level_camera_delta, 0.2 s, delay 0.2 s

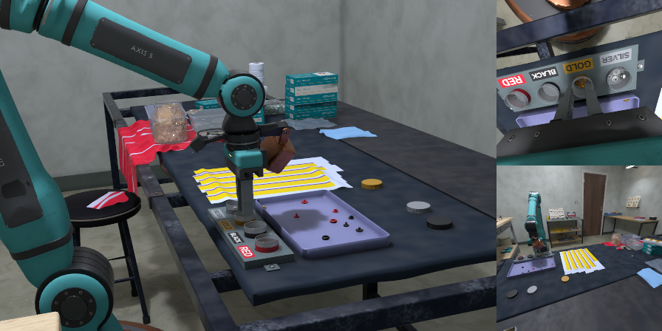R -26 413 1180, 0 100 0, -28 0 96, 22. Camera 464, -1 27 96, 100 5 0

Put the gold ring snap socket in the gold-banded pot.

R519467559500500500501
